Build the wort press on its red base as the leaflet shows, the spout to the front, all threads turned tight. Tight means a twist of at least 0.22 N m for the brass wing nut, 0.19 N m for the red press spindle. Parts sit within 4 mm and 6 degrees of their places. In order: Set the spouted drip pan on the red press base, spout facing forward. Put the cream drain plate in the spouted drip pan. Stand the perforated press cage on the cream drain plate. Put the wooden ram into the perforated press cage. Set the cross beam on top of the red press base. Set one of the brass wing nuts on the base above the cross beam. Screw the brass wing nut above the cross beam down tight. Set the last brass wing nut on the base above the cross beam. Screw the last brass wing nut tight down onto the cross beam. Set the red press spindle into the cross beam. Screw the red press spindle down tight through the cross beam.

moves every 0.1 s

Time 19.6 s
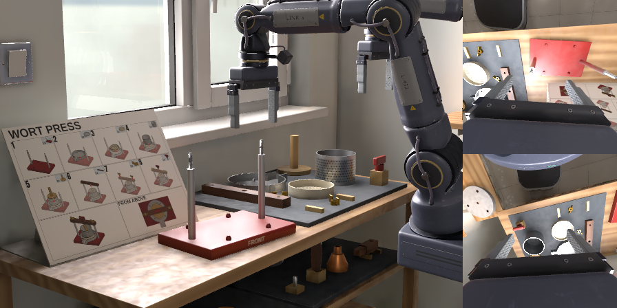C511 R595549733500600500427500432110e673499735 L513561661500600500427500432110e581499623

R501499500 L501499500
R501498500 L501497500
R501493500e500493500 L502492500e500493500
R502486500e500486500 L502486500e500485500
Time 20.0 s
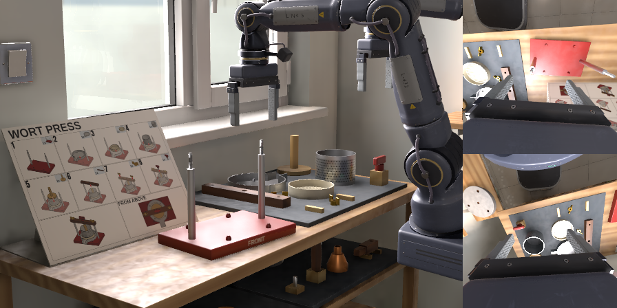C511 R595547733500600500427500432110e673498735 L513558661500600500427500432110e581498623

R502479500e500480500 L501479499e500480500
R502475500e500479500 L501475500e500479500
R501474500e499479500 L501473500e500479500
R501477499e499479500 L501476500e500479500
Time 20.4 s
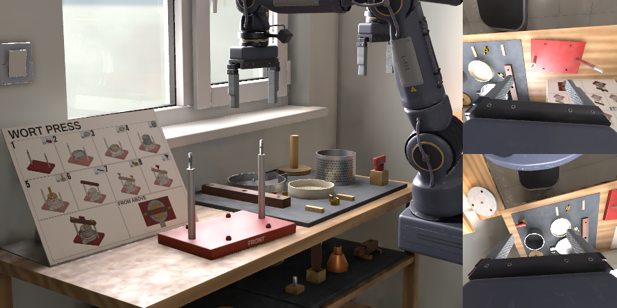C511 R595537733500600500427500432110e673489735 L512548661500600500427500432110e581490623

R501479499e500479500 L501478500e500479500
R502479500e500479500 L502479500e500479500
R502478500e500479500 L502478500e500479500
R501479500e500479500 L502479500e500479500
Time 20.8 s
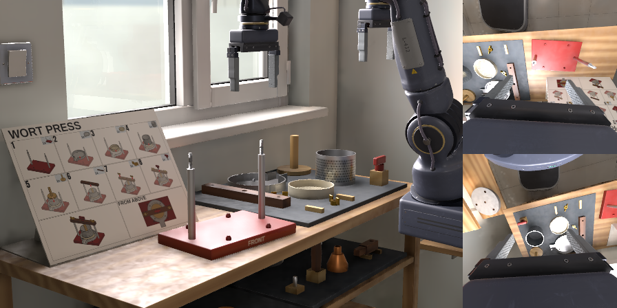C511 R595528733500600500427500432110e673480735 L513539661500600500427500432110e581480623

R501478500e500479500 L501477499e500479500
R502479500e500480500 L501479499e500480501
R502479500e500480500 L501479500e500480501
R501479500e500480501 L502479500e500479500
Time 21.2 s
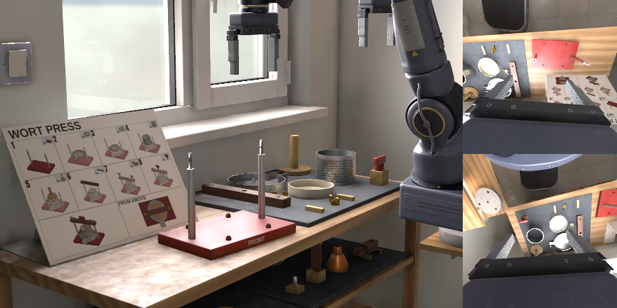C511 R595519733500600500427500432110e673471735 L512530661500600500427500432110e582472624

R501479499e500479501 L502479500e500479500
R501482499e500479500 L501482500e499479500
R502487500e501481500 L501487500e499481500
L501493499
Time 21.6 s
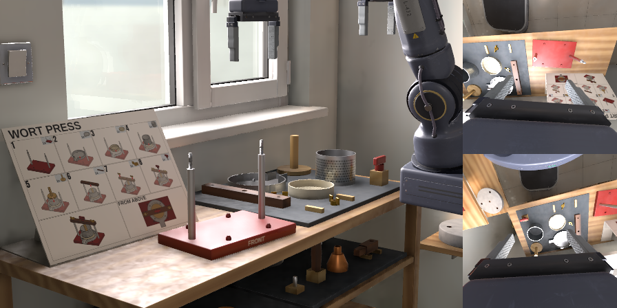C511 R595512733500600500427500432110e673462735 L512524661500600500427500432110e581463623

hold
R501499500 L502499500
hold
hold
hold
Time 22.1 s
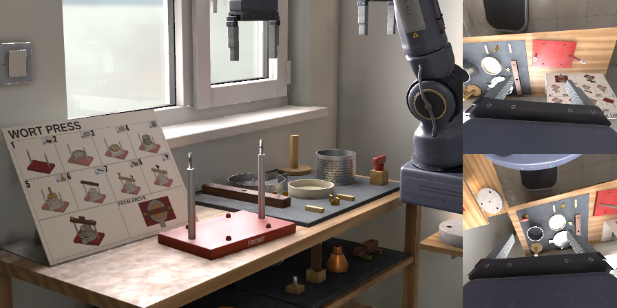C511 R595512733500600500427500432110e673462735 L513524661500600500427500432110e581462623

B500501504
B501504513
B502508524
B503512534
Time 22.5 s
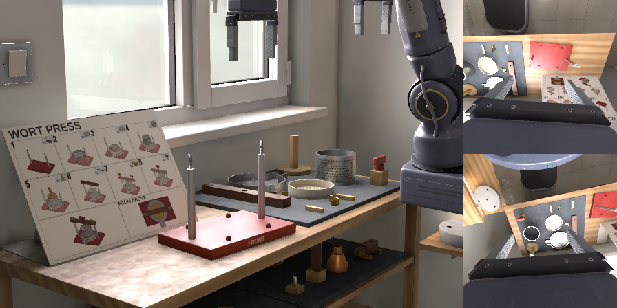C511 R591512730500600500429500429110e669462735 L512523655500600500430500429110e581462620

B503514543
B503517552
B503520560
B504522565
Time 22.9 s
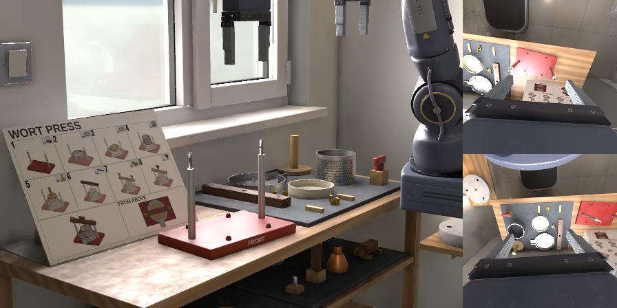C511 R573512713500600500442500418110e652462732 L508524625500600500443500418110e582462605

B505524573
B505525577
B504526578
B504527580
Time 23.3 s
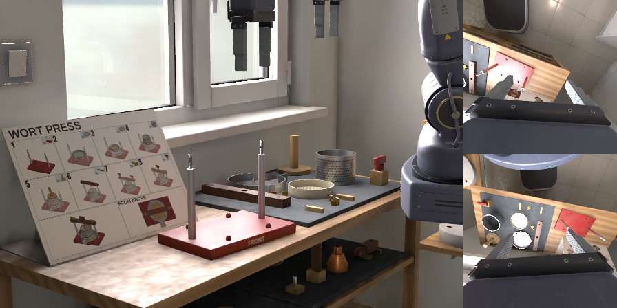C511 R556512689500600500460500408110e627462723 L510524590500600500461500408110e588462583

B504527580
B505526579
B505525577
B504525576
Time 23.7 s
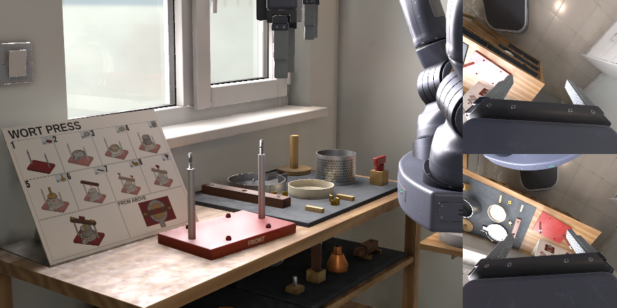C511 R543512654500600500486500401110e604462707 L524524546500600500486500401110e599462563

B504524571
B504521562
B504518555
B503515547
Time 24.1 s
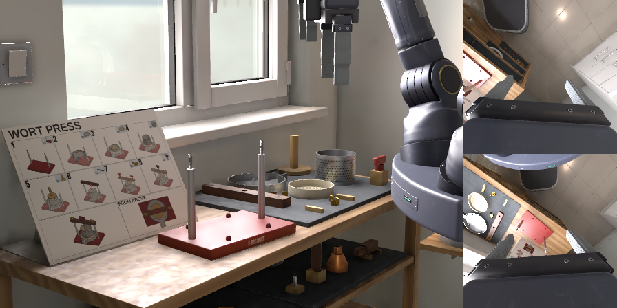C511 R539512628500600500504500400110e589462691 L539524519500600500504500400110e611462548

B502513539
B502509528
B501506518
B501503509
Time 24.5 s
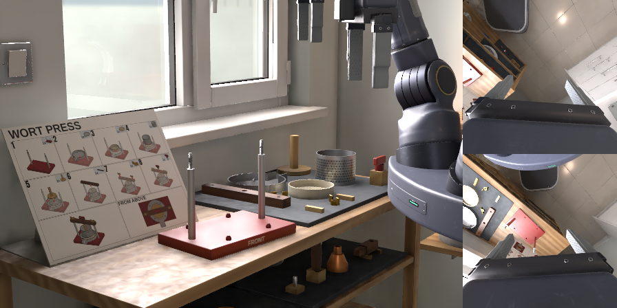C511 R538512618500600500511500401110e583462682 L548524509500600500512500401110e618462542

hold
hold
hold
hold
R500498506500501500460
